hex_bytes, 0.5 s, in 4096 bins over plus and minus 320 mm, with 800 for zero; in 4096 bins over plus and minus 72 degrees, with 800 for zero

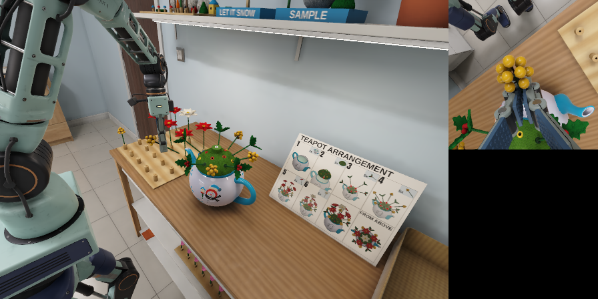R -208 415 662, 6 97 -22, -36 23 91, 2. Base. Camera 666, 2 53 84, 100 -4 0

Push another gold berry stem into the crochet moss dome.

6DA71C86C8A0794781FFF800800800
